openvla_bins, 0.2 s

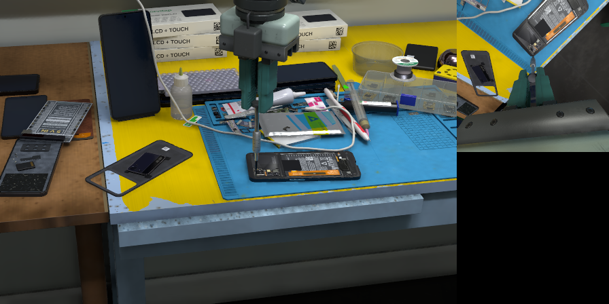R 40 -72 1045, -1 87 49, 89 23 -39, 15. Camera 584, 1 -87 -49

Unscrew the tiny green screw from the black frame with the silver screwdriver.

129 128 128 129 53 86 21
